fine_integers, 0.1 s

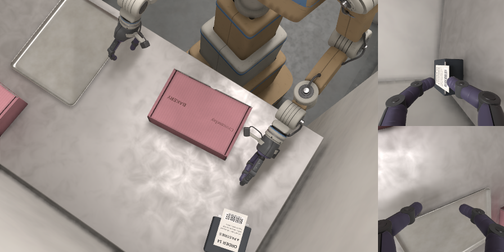R 456 -118 138, 34 1 -94, 94 0 34, 56, tips 0 -37 146, 0 36 147. L 429 433 138, 90 23 -36, -30 -25 -92, 17, tips 0 17 146, 0 -17 147. Base. Camera 617 416 1360, -13 -17 -98, -77 64 -1
45603,-11812,13797,20276,20426,3748,5647,0,-3705,14612,0,3602,14661,42914,43293,13837,-17328,11311,-9637,1744,0,1720,14566,0,-1684,14675,0,0,0

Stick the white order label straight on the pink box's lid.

45619,-11800,13825,20271,20418,3775,5655,0,-3618,14526,0,3639,14665,42325,44631,13957,-17067,11510,-9236,1787,0,1657,14542,0,-1665,14648,21,-8,-5
